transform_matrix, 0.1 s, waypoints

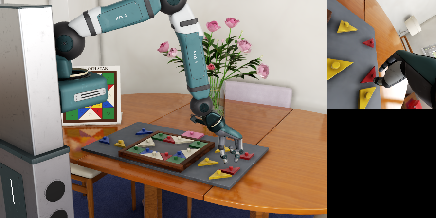R 486 -322 762, -7 -12 -99, 89 -46 -1, 11, tips 15 28 124, 15 65 126, 6 43 74. Base. Camera -628 -1034 1338, 70 65 -29, 68 -73 -1
matrix: 0.451 0.890 -0.069 0.486 0.881 -0.457 -0.122 -0.322 -0.140 -0.006 -0.990 0.762; gripper: 0.011; thumb: 0.015 0.028 0.124; index: 0.015 0.065 0.126; middle: 0.006 0.043 0.074
base: 0.000 0.000 0.000

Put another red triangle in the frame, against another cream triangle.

matrix: 0.455 0.888 -0.066 0.486 0.880 -0.460 -0.115 -0.322 -0.133 -0.006 -0.991 0.746; gripper: 0.012; middle: 0.006 0.043 0.075
base: 0.001 0.000 0.000
